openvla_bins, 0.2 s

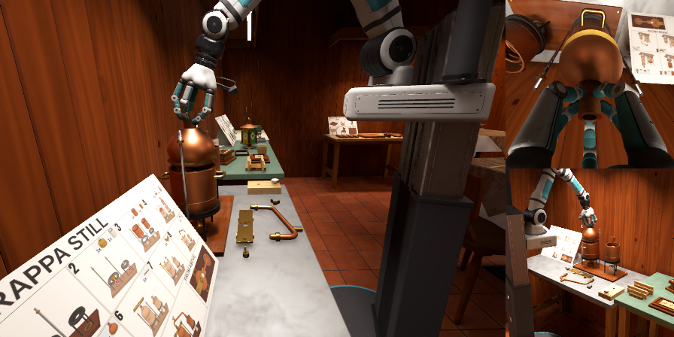R -188 -151 680, -34 91 22, -70 -9 -70, 28, tips 0 -22 146, 21 -7 146, 13 17 146, -13 18 145, -19 -7 146. Base. Camera 425, -2 -96 -26

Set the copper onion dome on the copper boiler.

127 134 130 129 128 128 21 128 128 128 128 128 128 128 128 128 128 128 128 128 128 128 128 128 128
